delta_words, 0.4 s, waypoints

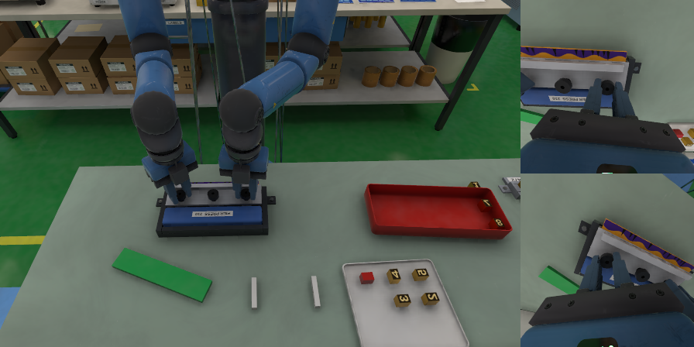R -184 568 453, 0 100 0, 79 0 61, 23. L -35 567 457, 0 100 -1, 99 0 -12, 23. Base. Camera 631, 0 74 67, 100 0 0

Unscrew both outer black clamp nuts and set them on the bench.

R left 1 up 1 ccw 56 close 23 L up 1 away 1 ccw 56 close 23 B500500500
